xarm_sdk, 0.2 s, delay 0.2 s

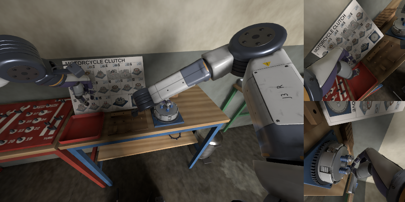R 532 -181 936, 3 -76 -64, 100 -3 8, 0, tips 17 40 122, 17 54 123, 6 44 67, -10 41 60, -22 40 55. L 497 177 1033, 0 0 -100, -97 26 0, 11, tips 15 -28 124, 15 -66 126, 7 -43 74, -10 -40 66, -22 -39 59. Base. Camera 133 -14 1307, 75 -13 -65, -18 -98 0
right.set_servo_cartesian([531.8, -181.4, 935.9, 172.8, 49.5, 82.6])
right.set_gripper_position(0)
right.move_thumb(17.5, 40.0, 121.6)
right.move_index(17.3, 53.6, 123.2)
right.move_middle(6.2, 43.7, 66.8)
right.move_ring(-10.0, 41.0, 59.6)
right.move_little(-21.5, 39.7, 54.6)
left.set_servo_cartesian([497.2, 177.5, 1032.6, -179.9, 0.0, -105.1])
left.set_gripper_position(100)
left.move_thumb(15.0, -28.3, 124.2)
left.move_index(15.4, -65.8, 125.7)
left.move_middle(6.7, -43.4, 73.9)
left.move_ring(-9.7, -40.4, 65.9)
left.move_little(-21.6, -38.9, 59.5)
base.move(0.0, 0.0, 0.0)

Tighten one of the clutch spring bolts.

right.set_servo_cartesian([531.8, -185.0, 934.6, 172.9, 49.6, 82.8])
right.set_gripper_position(108)
right.move_thumb(15.0, 27.3, 123.9)
right.move_index(14.7, 66.3, 125.6)
right.move_middle(6.3, 43.4, 73.9)
right.move_ring(-9.9, 40.4, 65.7)
right.move_little(-21.2, 39.1, 59.1)
left.set_servo_cartesian([497.3, 176.6, 1032.7, -179.9, 0.1, -105.1])
left.set_gripper_position(102)
left.move_thumb(15.0, -28.4, 124.2)
left.move_index(15.3, -65.6, 125.7)
left.move_middle(6.6, -43.5, 74.0)
left.move_ring(-9.7, -40.4, 66.0)
left.move_little(-20.7, -38.9, 59.6)
base.move(0.1, 0.0, 0.0)
